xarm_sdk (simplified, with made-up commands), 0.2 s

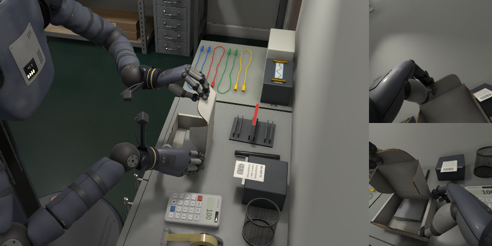R 508 -26 69, 11 77 -63, 99 -16 -2, 83, tips 15 -2 125, 21 95 126, 4 97 125, -13 97 122, -27 96 107. L 555 60 207, 84 -24 -49, -49 6 -87, 0, tips 15 -39 124, 20 -52 126, 4 -52 125, -13 -51 123, -28 -55 109. Camera 592 -794 883, -8 74 -67, 99 10 0
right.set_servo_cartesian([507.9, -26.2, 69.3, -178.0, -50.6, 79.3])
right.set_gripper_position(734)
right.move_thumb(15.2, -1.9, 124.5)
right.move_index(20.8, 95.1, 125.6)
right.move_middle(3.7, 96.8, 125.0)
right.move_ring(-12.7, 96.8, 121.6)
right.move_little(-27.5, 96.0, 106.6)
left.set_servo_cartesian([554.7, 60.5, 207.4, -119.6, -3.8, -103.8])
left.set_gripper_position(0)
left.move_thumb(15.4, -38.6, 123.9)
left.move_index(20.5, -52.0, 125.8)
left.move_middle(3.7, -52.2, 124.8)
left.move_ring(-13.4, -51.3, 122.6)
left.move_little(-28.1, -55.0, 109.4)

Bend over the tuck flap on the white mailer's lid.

right.set_servo_cartesian([508.1, -26.7, 57.8, -176.4, -49.6, 77.9])
right.set_gripper_position(604)
right.move_thumb(8.2, 2.1, 124.5)
right.move_index(16.7, 89.4, 126.1)
right.move_middle(3.7, 96.8, 125.1)
right.move_ring(-12.4, 96.5, 122.1)
right.move_little(-27.3, 97.3, 106.4)
left.set_servo_cartesian([565.5, 60.5, 186.7, -113.9, -3.3, -103.7])
left.move_thumb(16.4, -50.6, 119.9)
left.move_index(19.9, -43.2, 122.5)
left.move_middle(4.7, -50.2, 123.4)
left.move_ring(-12.3, -45.8, 120.4)
left.move_little(-28.3, -53.4, 109.4)
